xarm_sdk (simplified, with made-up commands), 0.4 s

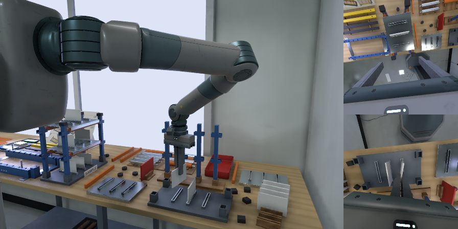R 512 -319 935, 0 0 -100, 25 97 0, 4. L 498 343 1310, 0 0 -100, 0 -100 0, 128. Base. Camera -381 -622 1342, 92 35 -17, 35 -94 0
right.set_servo_cartesian([512.4, -319.1, 935.1, -179.8, 0.1, 165.3])
right.set_gripper_position(25)
left.set_servo_cartesian([497.7, 342.7, 1309.9, 179.9, 0.1, 0.1])
left.set_gripper_position(850)
base.move(0.0, 0.0, 0.0)

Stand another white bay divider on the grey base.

right.set_servo_cartesian([513.4, -308.8, 890.3, -179.9, 0.1, 179.1])
right.set_gripper_position(3)
left.set_servo_cartesian([497.4, 342.7, 1310.1, 180.0, 0.1, 0.0])
base.move(-0.2, -0.1, 0.0)
